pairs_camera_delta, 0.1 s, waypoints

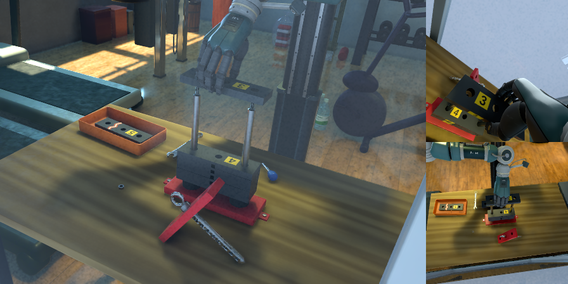R 24 -123 808, -16 83 53, -50 40 -77, 49, tips 15 16 124, 21 78 125, 4 81 125, -12 82 121, -27 88 110. Base. Camera 1395, 7 -87 -49

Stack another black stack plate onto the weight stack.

position x=+0 y=-1 z=-1 rotation rx=-0.9 ry=+0.3 rz=-0.6 grip=-14 thumb thumb_x=+0 thumb_y=+31 thumb_z=-8 index index_x=-1 index_y=-17 index_z=-3 middle middle_x=+0 middle_y=-10 middle_z=-2 ring ring_x=+0 ring_y=-4 ring_z=+0 little little_x=+0 little_y=+1 little_z=+0
